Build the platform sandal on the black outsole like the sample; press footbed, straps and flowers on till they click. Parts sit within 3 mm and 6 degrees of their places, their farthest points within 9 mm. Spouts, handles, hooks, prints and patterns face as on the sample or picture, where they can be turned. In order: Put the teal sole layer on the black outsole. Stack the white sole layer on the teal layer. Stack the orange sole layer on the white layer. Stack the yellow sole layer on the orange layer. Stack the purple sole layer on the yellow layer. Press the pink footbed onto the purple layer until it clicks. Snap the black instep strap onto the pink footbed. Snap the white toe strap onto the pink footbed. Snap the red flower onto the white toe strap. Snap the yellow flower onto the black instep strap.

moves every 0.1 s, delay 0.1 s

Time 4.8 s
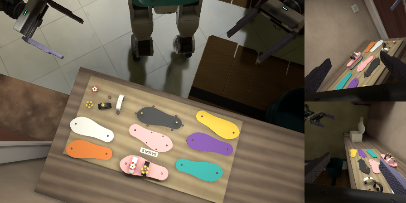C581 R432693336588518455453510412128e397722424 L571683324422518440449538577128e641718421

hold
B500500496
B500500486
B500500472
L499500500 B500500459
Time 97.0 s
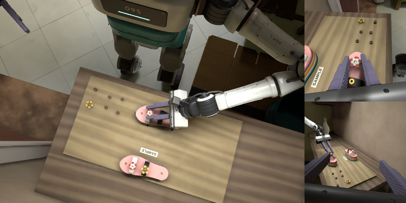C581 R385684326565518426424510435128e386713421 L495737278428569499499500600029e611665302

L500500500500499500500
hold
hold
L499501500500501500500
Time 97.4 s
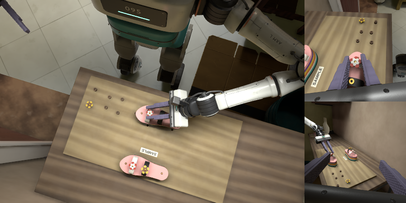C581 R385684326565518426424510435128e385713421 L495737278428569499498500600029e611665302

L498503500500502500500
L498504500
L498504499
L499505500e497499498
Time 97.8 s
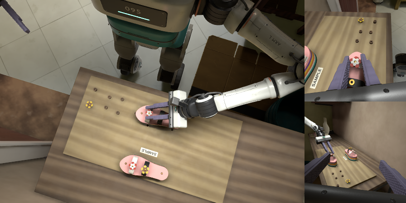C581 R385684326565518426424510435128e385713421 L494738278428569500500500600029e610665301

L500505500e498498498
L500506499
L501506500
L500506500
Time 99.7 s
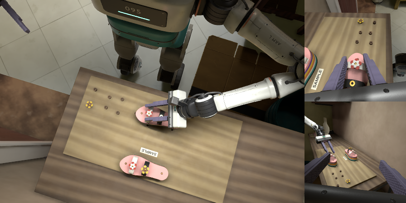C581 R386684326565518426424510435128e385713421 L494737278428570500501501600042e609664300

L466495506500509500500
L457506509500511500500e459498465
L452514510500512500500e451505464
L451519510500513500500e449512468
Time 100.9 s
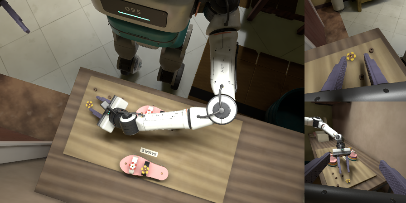C581 R385684326565518426424510435128e385713421 L437750290439570537551499586046e549680275

L485507503500504501500
L493503500
hold
hold
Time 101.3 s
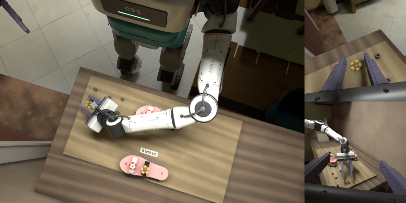C581 R385684326565518426424510435128e385713421 L429754291441569542558500582046e539685276

hold
L500506500
L500511501
L500513501
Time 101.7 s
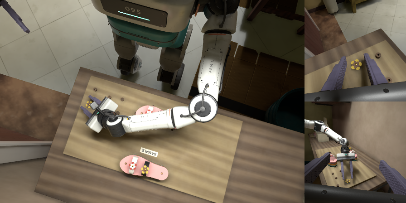C581 R385684326565518426424510435128e385713421 L429755291441569541557500582046e540686277

L500511500499500499460
L500509500500500499460
L500505500500500500460
hold
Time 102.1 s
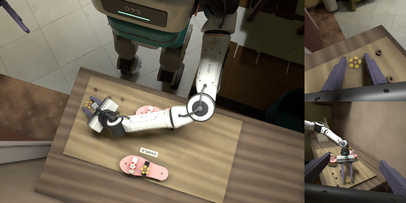C581 R385684326565518426424510435128e385713421 L429759292441570541557500582046e538688277

L500501499500500500460
L500501500500500500490
L500501500500500500490
L500501500500500500490
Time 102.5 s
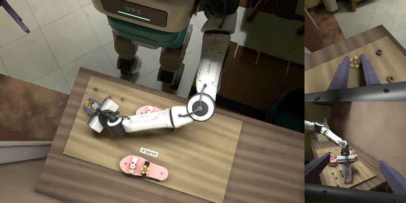C581 R385684326565518426424510435128e385713421 L429760292441569541557500582029e538689278

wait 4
L500497500
L501493500
L504486499500499500500
L509481498500498500500
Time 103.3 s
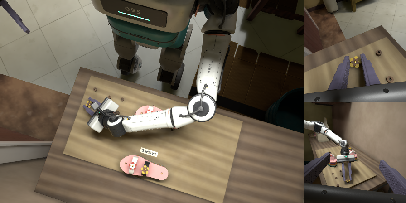C581 R385684326565518426424510435128e385713421 L429758291441570541557500582029e539688277

L517478496500496500500
L526477495500494500500
L536479493500492500500
L543482491501491500500
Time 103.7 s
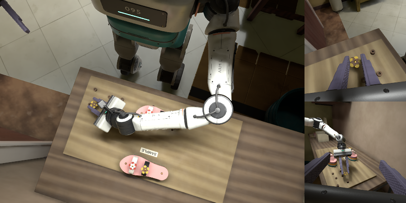C581 R385684326565518426424510435128e385713421 L438748289438570536550501586029e549680275

L545483490501491500500e550478504
L546483491501490500500
L546484491500490500500
L547484490500490500500
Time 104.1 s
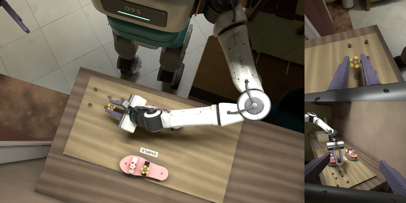C581 R385684326565518426424510435128e385713421 L459741285433569526536500593029e572671276

L547484490501490499500
L547485490501490499500
L547487490500490499500
L548490490500490500500
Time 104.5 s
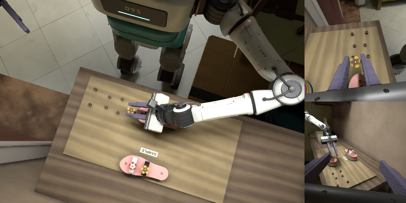C581 R385684326565518426424510435128e386713421 L479734281430569515521500598029e594665286

L547495490500490500500
L545499490500490500500
L538503492500491499500
L530506494500494499500
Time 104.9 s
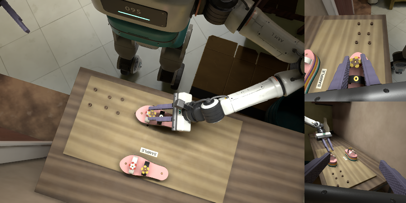C581 R386684326565518426424510435128e386713421 L499732276428569503505500600029e612665304

L519507495500496500500
L510505497
L504503499501499499500
hold
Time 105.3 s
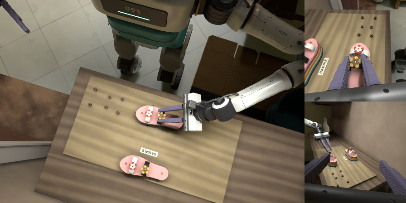C581 R386684326565518426424510435128e386713421 L507734275428569500500500600029e618666312

hold
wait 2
L499502500
L499505501
L499507501
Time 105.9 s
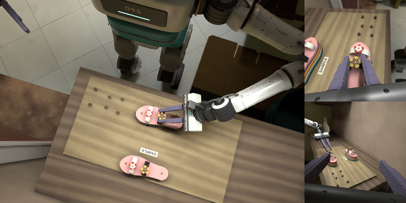C581 R385684326565518426424510435128e386713421 L507734275428570500499500600029e617666311

L499507500
L499507500
L500506500
L501506500500500500500
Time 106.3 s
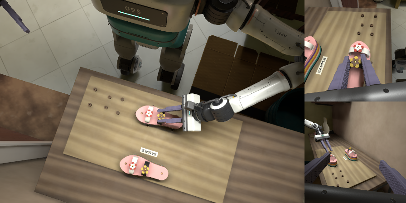C581 R385684326565518426424510435128e386713421 L506737275428570500499500600029e617667311

Le499498497
hold
hold
L501503500500500499513
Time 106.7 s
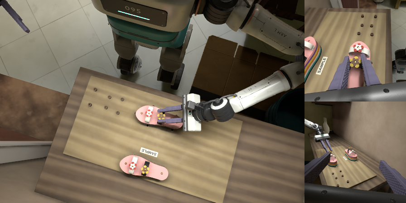C581 R385684327565518426424510435128e386713421 L506737275428569500500500600029e617666310

L501500500
hold
L500498500
hold
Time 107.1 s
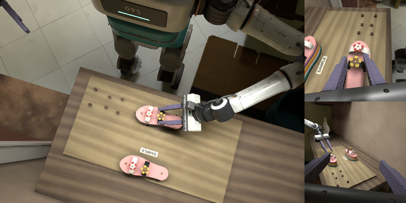C581 R385684326565518426424510435128e386713421 L506737275428570500499500600042e617666311

hold
hold
hold
L500497500
L500493500
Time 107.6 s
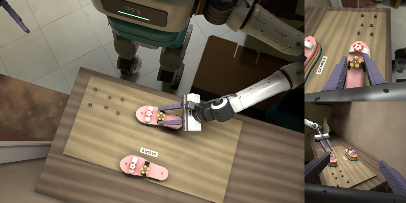C581 R385684326565518426424510435128e385713421 L506737275428570500500500600042e617666311

L503487500
L508481500500500500518
L516477500
L522475500
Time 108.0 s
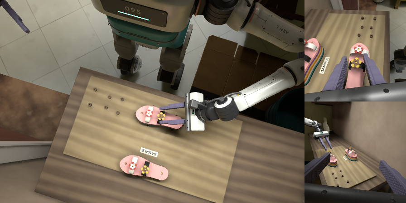C581 R385684326565518426424510435128e386713421 L508731275428570500499500600042e619666314

L524477500
L523481500
L518488500
L512493500
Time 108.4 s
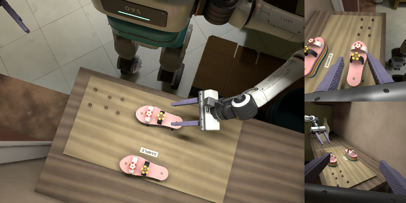C581 R385684326565518426424510435128e386713421 L518721275428570499499500600060e623666324

L506497500
hold
hold
hold
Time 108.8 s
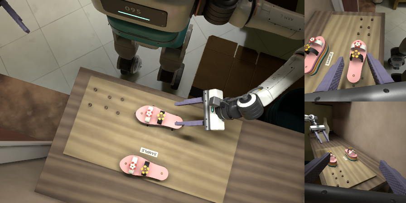C581 R385684326565518426424510435128e386713421 L521719275428570500500500600060e624666327

hold
hold
hold
hold
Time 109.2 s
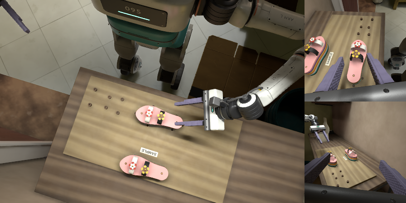C581 R385684326565518426424510435128e386713421 L521719275428570500499500600060e624666327

hold
hold
hold
hold
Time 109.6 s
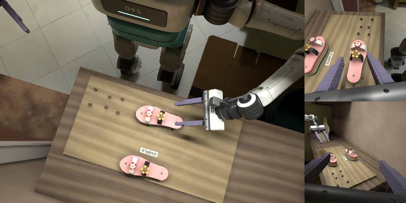C581 R385684326565518426424510435128e386713421 L521719275428570500499500600060e624666327

done
